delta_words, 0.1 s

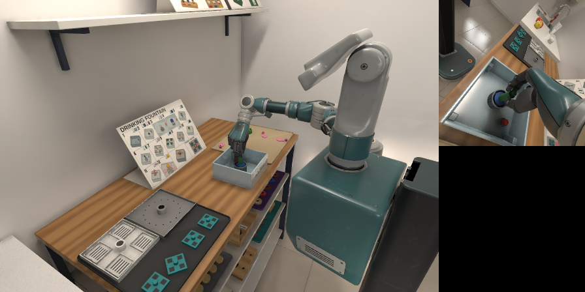R 77 576 975, -1 100 0, -50 0 -87, 13, tips 15 33 124, 24 60 125, 6 61 125, -10 40 65, -21 39 59. Base. Camera 1565, -2 48 88, 100 3 0

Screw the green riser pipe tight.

R down 1 cw 22 close 13t501514496i499494498m500493497r500500497l501501497 B500500500
